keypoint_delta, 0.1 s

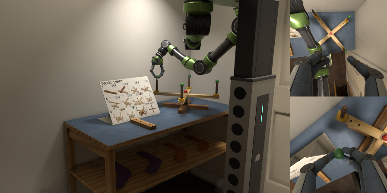R 94 286 2042, 0 100 -1, 98 0 22, 16, tips 0 -17 145, 12 17 146, -12 14 146. L 394 -53 2009, 5 98 21, 86 -15 49, 43, tips 0 31 145, 12 -30 147, -12 -30 147. Base. Camera 1351, 0 21 98, 100 0 0

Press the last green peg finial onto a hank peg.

R499483569514500509486500495t500508497i500492497m500493497 L500500500496501498504499502t500500500i500500500m500500500 B500500500
